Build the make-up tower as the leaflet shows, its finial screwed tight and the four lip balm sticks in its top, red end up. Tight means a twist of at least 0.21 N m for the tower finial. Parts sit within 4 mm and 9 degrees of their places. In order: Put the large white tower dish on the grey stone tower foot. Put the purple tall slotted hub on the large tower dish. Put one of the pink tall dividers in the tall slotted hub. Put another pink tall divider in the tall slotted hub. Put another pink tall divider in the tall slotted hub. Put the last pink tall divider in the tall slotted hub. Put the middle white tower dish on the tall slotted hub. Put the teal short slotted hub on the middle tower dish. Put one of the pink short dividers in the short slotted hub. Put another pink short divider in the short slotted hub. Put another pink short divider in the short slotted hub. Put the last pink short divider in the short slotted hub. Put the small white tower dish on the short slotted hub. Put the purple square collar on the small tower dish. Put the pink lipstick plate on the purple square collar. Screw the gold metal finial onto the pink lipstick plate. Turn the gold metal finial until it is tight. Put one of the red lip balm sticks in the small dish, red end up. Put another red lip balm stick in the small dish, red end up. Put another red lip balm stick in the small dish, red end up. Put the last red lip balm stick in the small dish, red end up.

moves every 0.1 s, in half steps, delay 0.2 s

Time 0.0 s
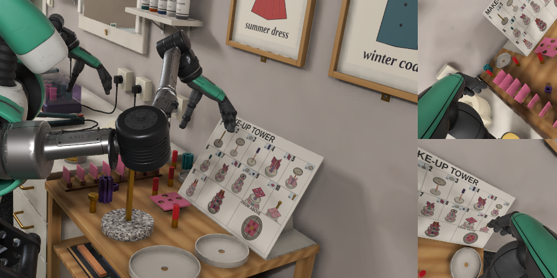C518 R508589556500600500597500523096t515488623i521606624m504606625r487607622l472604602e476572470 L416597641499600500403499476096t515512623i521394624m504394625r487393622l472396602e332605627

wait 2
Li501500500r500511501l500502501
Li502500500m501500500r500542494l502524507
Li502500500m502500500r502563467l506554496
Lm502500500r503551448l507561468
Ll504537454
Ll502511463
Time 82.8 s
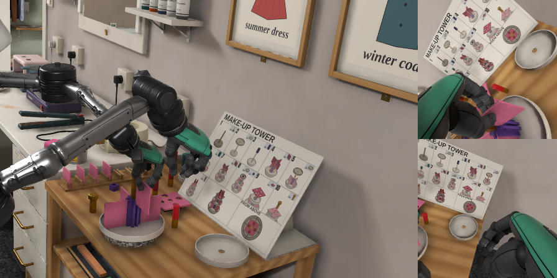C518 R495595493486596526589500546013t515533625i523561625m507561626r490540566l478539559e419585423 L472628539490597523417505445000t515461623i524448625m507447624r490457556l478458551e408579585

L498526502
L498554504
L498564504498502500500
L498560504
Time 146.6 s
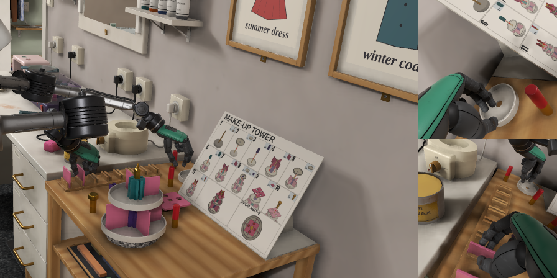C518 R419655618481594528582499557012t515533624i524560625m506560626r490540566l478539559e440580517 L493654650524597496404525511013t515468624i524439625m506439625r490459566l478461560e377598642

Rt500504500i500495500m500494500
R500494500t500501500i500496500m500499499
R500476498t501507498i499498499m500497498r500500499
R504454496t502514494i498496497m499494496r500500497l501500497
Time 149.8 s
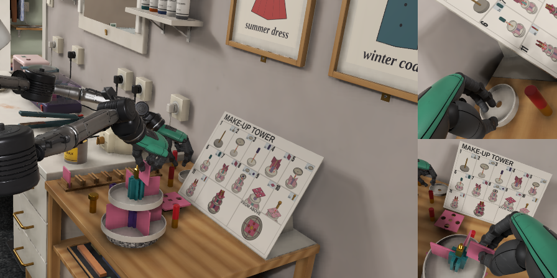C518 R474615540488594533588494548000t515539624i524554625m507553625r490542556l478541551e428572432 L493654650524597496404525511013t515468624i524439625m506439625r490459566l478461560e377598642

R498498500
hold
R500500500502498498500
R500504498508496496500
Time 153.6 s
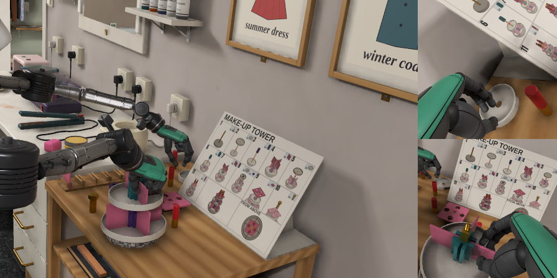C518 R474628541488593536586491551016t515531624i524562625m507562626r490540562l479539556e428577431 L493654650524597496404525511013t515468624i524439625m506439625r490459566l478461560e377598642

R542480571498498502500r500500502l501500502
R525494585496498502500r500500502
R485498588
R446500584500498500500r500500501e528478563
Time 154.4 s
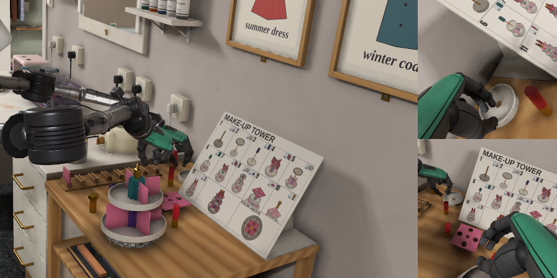C518 R473620568486593534585493553016t515531624i524562625m507562626r490540566l479539559e442567455 L493654650524597496404525511013t515468624i524439625m506439625r490459566l478461560e377598642

R422510572498498502500
R420516568498498502500e508488578
R420520564
R418526560498498502500
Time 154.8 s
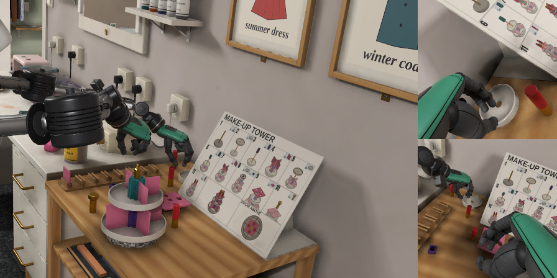C518 R457621584485594532584495554016t515531624i524562625m507562626r490540566l479539559e446565470 L493654650524597496404525511013t515468624i524439625m506439625r490459566l478461560e377598642

R416534555
R415538549
R415542545500498500500
R415548541498498502500
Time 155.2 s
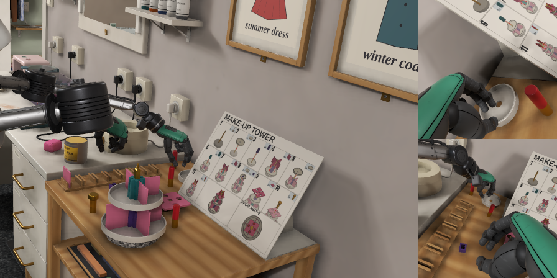C518 R439627598483594530584497555016t515531624i524562625m507562626r490540566l479539559e446565487 L493654650524597496404525511013t515468624i524439625m506439625r490459566l478461560e377598642

R417552536498498502500
R419550534
R431542528498498500500
R447532522
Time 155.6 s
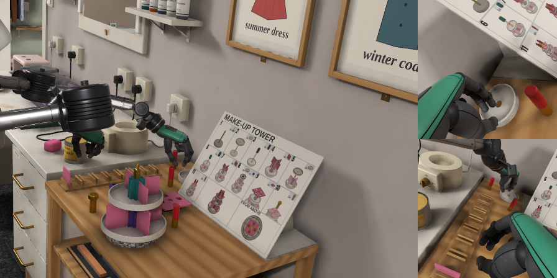C518 R421637607482594529583498556016t515531624i524562625m507562626r490540566l479539559e444570504 L493654650524597496404525511013t515468624i524439625m506439625r490459566l478461560e377598642

R470518511
R490506502
hold
hold
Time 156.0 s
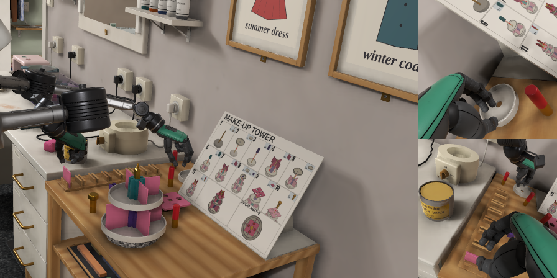C518 R410644612482594528582499557016t515531624i524562625m507562626r490540566l479539559e441575514 L493654650524597496404525511013t515468624i524439625m506439625r490459566l478461560e377598642

hold
R500516500
R500532500
R500536500
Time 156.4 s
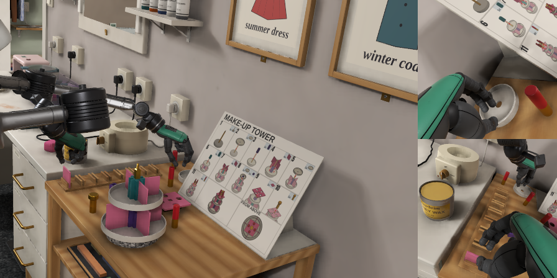C518 R410644612482594528582499557016t515531624i524562625m507562626r490540566l479539559e441575514 L493654650524597496404525511013t515468624i524439625m506439625r490459566l478461560e377598642

R498532500
R498530500
R498528500
R500518498
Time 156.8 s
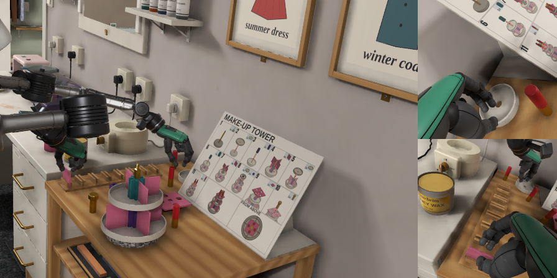C518 R410651612482594528582499557016t515531624i524562625m507562626r490540566l479539559e441578515 L493654650524597496404525511013t515468624i524439625m506439625r490459566l478461560e377598642

hold
hold
hold
hold
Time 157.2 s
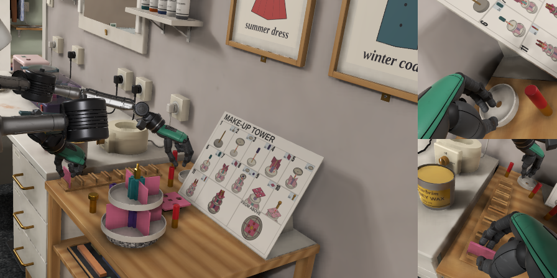C518 R410655612482594528582499557016t515531624i524562625m507562626r490540566l479539559e441581516 L493654650524597496404525511013t515468624i524439625m506439625r490459566l478461560e377598642

Rt500502500i500497500m500496500
Rt500504500i500495500m500494500
R500498500i500495500
Rt500504500i500495500m500494500
R500498500500502502500t500504500i500495500m500494500
Ri500494500m500494500
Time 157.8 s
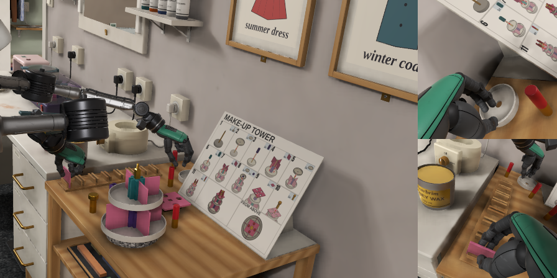C518 R410655612482594528582499557009t515534624i524558625m507557626r490540566l479539559e441581516 L493654650524597496404525511013t515468624i524439625m506439625r490459566l478461560e377598642

R500500500500500500500m500498499
Rt500506498i499498498m499496497
R498500500t501513495i498496497m499494496r500500497l500500498
Rt502517494i498494497m499492496
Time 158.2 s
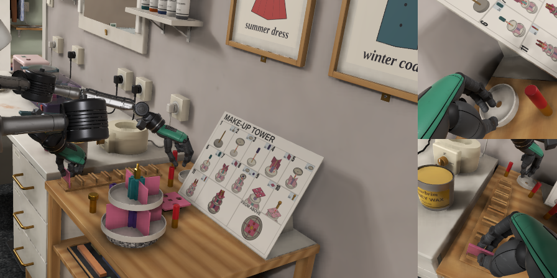C518 R410655612481594528583500556002t515536625i524553626m507553626r490540566l479539559e441581516 L493654650524597496404525511013t515468624i524439625m506439625r490459566l478461560e377598642

R498496500r500500497l501500497
R500474498m499491496r500500497l501501497
R502454494500502500500i498493497e502468492
R511452480500514500500r500500497l500500498
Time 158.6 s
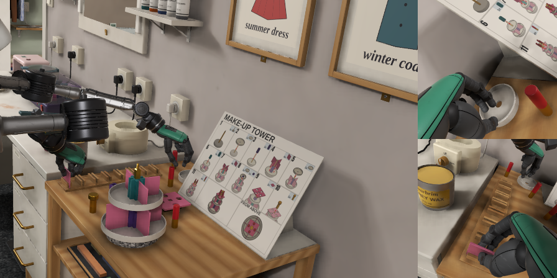C518 R410655612481594528583499556000t515539624i524553625m507553625r490540563l479539557e441581516 L493654650524597496404525511013t515468624i524439625m506439625r490459566l478461560e377598642

R521460463500526500500r500500497l500500498
R531468453500532498500
R534472449500534498500t501515494r500501497l500501498
R534472447500536498500
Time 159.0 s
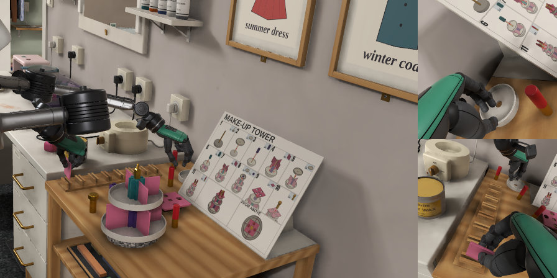C518 R412646608484594530588499548000t515539624i523553625m506552626r490540560l479540554e442575513 L493654650524597496404525511013t515468624i524439625m506439625r490459566l478461560e377598642

R534472447498538500500
R534472447498538500500r500501499l500501499
R534472447500538498500
R536474447500538498500
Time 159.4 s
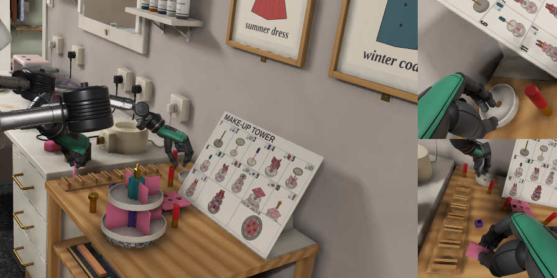C518 R420640597494594534597498523000t515539624i523553625m506552626r490541557l479540552e444571507 L493654650524597496404525511013t515468624i524439625m506439625r490459566l478461560e377598642

R536474447498538498500r499501499l500501499
R534472447498538498500
R534472447498538498500
R534472447498536498500
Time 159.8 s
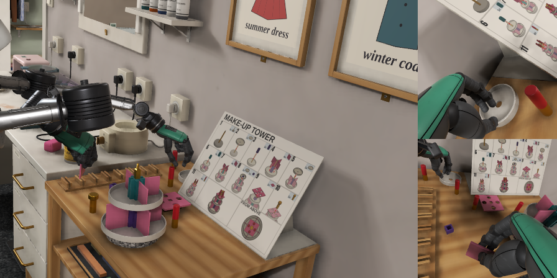C518 R427634585504594534600498496000t515539624i523553625m506552626r490542556l478542551e445569501 L493654650524597496404525511013t515468624i524439625m506439625r490459566l478461560e377598642

R534472447498536498500e497472478
R534474447500538500500e489452480
R536474449500538500500e481438481
R536472449498538498500e479434479
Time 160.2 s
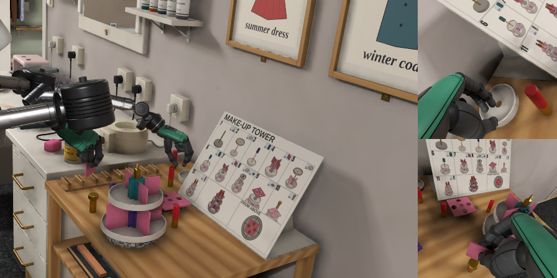C518 R435628574514594531595496470000t515539624i523553625m506552626r490542556l478542551e445565496 L493654650524597496404525511013t515468624i524439625m506439625r490459566l478461560e377598642

R536472447498538498500e481446477
R534472447498538498500e481454477
R534472449498538500500e475450481
R534472449498538500500e475454479
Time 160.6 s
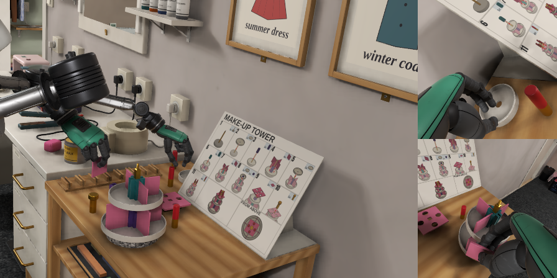C518 R443622562522594527583496445000t515539624i523553625m506552626r490542556l478542551e442552490 L493654650524597496404525511013t515468624i524439625m506439625r490459566l478461560e377598642

R536470449500538498500e483468474
R534474449500538498500e481470477
R535476453498534498500e481472481
R537490471498526498500e494490492
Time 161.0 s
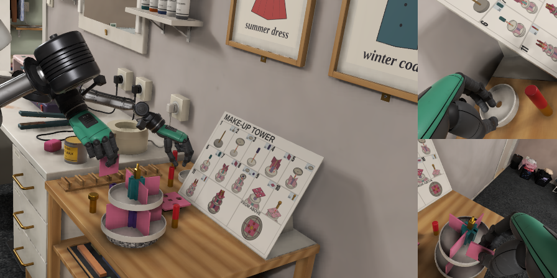C518 R451616551529594519565495424000t515539624i523553625m506552626r490542556l478542551e437544485 L493654650524597496404525511013t515468624i524439625m506439625r490459566l478461560e377598642

R536502491500516500500
R522508499500508500500
R508504500
hold
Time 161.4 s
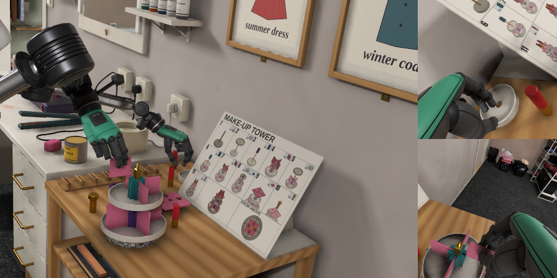C518 R458614544533593513549495413000t515539624i523553625m506552626r490542556l478542551e435541483 L493654650524597497404525511013t515468624i524439625m506439625r490459566l478461560e377598642

hold
hold
hold
R498502500496494500500
R498504500494488500500t500514494m499491495r500501500
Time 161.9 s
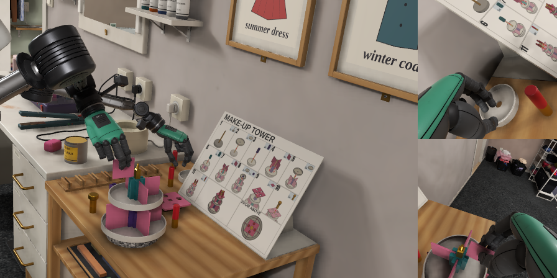C518 R459615544533593513548495412000t515539624i523553625m506552626r490542556l478542551e436541483 L493654650524597496404525511013t515468624i524439625m506439625r490459566l478461560e377598642

R500506500
R500510498500496500500
R500516498
R500518500i499494498
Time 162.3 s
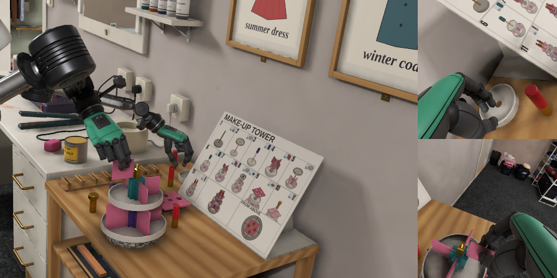C518 R459615544533594512552492415000t515538623i523553625m506552625r490543556l478542551e436541483 L493654650524597496404525511013t515468624i524439625m506439625r490459566l478461560e377598642

R498512500
hold
hold
R500498500
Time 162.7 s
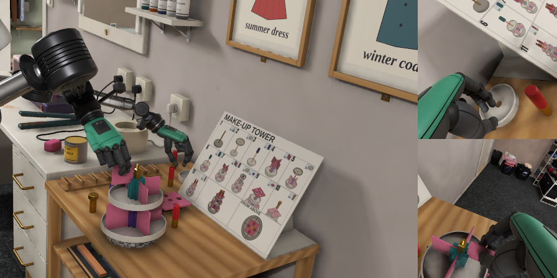C518 R459619544532594512553493415000t515538623i524553625m506552625r490543556l478542551e437543483 L493654650524597496404525511013t515468624i524439625m506439625r490459566l478461560e377598642

hold
hold
R502520502
R502538502498502498500
R502544502498502496500
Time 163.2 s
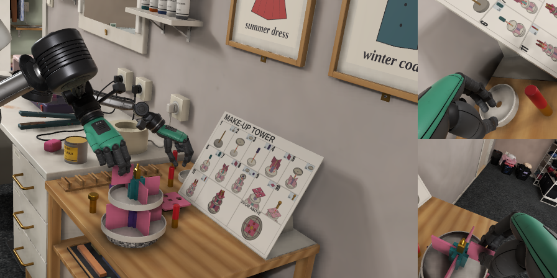C518 R459619544532594512553493415000t515538623i524553625m506552625r490543556l478542551e437543483 L493654650524597496404525511013t515468624i524439625m506439625r490459566l478461560e377598642

R504536502
R502530500
R500522500
R500514500
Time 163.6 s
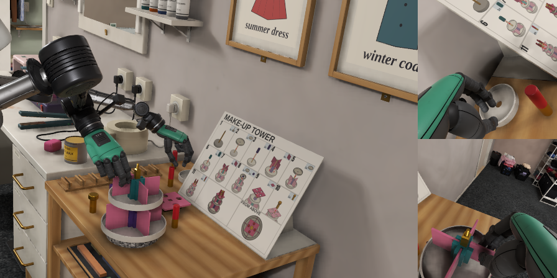C518 R460627544534593511552491415000t515538623i524553625m506552625r490543556l478542551e439546488 L493654650524597496404525511013t515468624i524439625m506439625r490459566l478461560e377598642

R500504500
hold
hold
Rt500507498i499497499m500496498 L500520502
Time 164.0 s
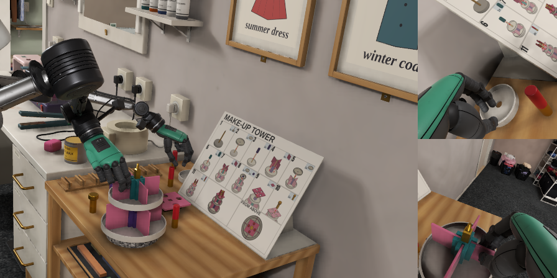C518 R460630544535593511552491415000t515538623i524553625m506552625r490543556l478542551e439548489 L493654650524597497404525511013t515468624i524439625m506439625r490459566l478461560e377598642

Rt501500500i500500501m500499500 L500540502
Rt500499500i500501500m500501500 L500548500
Rt500498500i500502500m500502500 L500540500
Rt500498500i500502499m500502500 L500524500
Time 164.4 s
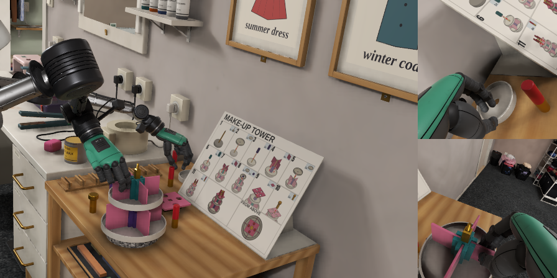C518 R460630544535593511552491415000t515538623i524553626m507552625r490543556l478542551e439548489 L493658650524597496404525511013t515468624i524439625m506439625r490459566l478461560e378600641

Rt500498500i500503500m500503500
Rt500497500i500504500m500504500
Ri500505500m500506500r500499502l500499501
Ri500504500m500505500r500498506l500498503
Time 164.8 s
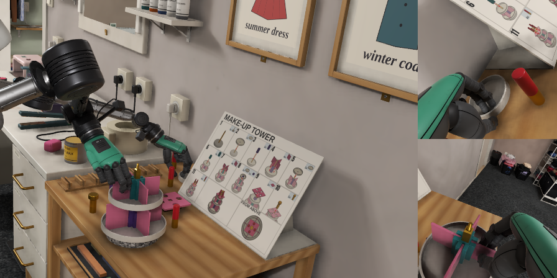C518 R460630544534593511552491415005t515535624i524556625m506555625r490543556l478542551e440548489 L493663650524597496404525510013t515467624i524439625m506439625r490459566l478461560e379603639

R500494500t500499501r500499504l501498506 Lt500498500i500502500m500503500
R500468500r500499506l501499504 Lt500496500i500504500m500505500
R502440498500498500500r500499505l501498503 Lt500496500i500505500m500505500
R510436488500488500500l501499503 Lt500496500i500505500m500505500
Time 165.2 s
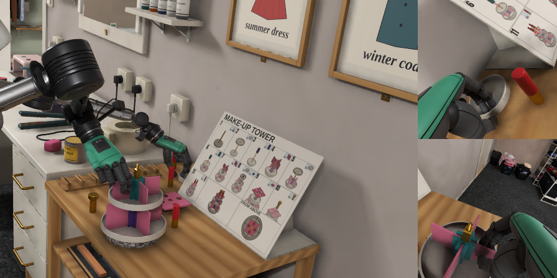C518 R460630544534593511552491415013t515533624i524561625m506561625r490541560l478540554e439548489 L493663650524597496404525510012t515467624i524439625m506440625r490459566l478461560e379603639

R519450475498474502500e484474432 Lt500496500i500505500m500505500
R525464467498466502500r500500501e484482418 Lt500496500i500505500m500505500
R527474465500462502500r500500501l500500501e483494410 Lt500499500i500501500m500501500
R527478465500462504500l500500501e487514402 Lt501493497i499502498m500503497r500500499l500500499
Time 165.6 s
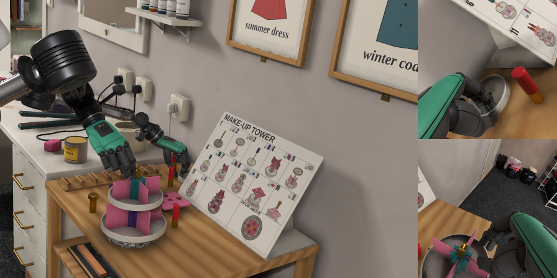C518 R462618542532594514560491420014t515532625i524561625m506561625r490540565l479539558e436542479 L493664650524597496404525510001t515462624i524445625m506446626r490459566l478461560e379603639

R529478465498462502500e493536398 Lt502487495i498505497m499506496r500500497l501500497
R529476467498462502500e491548398 Lt502484494i498507497m499508496
R529476467500462502500e485556402 Lr500500497l501499497
R527478465500462502500e475554409 Li498508497r500500497l501499497
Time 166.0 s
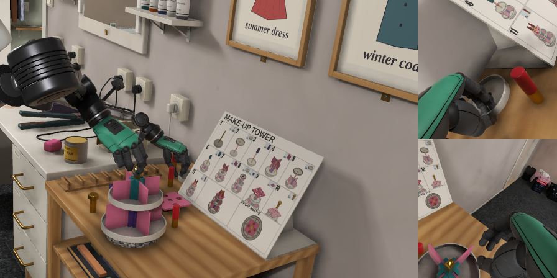C518 R468613535525594521580492440014t515532625i524561625m506561625r490540566l479539559e434545458 L493664650524597496404525511000t515460624i524446625m507447625r490459565l479461558e379603639

R529478465500462502500e470554417
R529478465500462502500e468558427 Lr500500497l500500498
R529478465498462502500e468556437 L500494500
R529478467498462502500e466546445 L500476500r500500497l500500498
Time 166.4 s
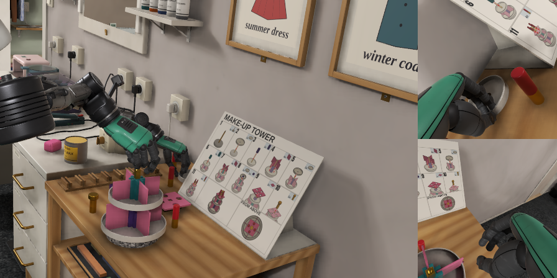C518 R474608527516595527594494465014t515532625i524561625m506561625r490540566l479539559e429557439 L493664650524597496404525511000t515460624i523447625m506448625r490459561l479460555e379603639

R529478467500462502500 L498452498
R527476467500462502500 L488434486500502498500
R527476467500462502500 L475424473500504498500i499507497r499499498l500499499e459452539
R529478465500462502500 L465418463500506500500e453448539
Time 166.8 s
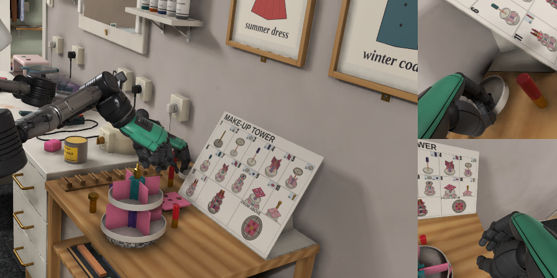C518 R480604520506595529600496493014t515532625i524561625m506561625r490540566l479539559e422567427 L493659650524597497404525510000t515460624i523447625m506448625r490459558l479460553e378601641

R529478465498462502500 L459414457498508500500e451452535
R529478467498462502500 L457414455498510500500e451458529
R529478469500462502500 L459412453498510498500t501485494r500498499l500499499
R525482473500466502500 L458414449498510500500
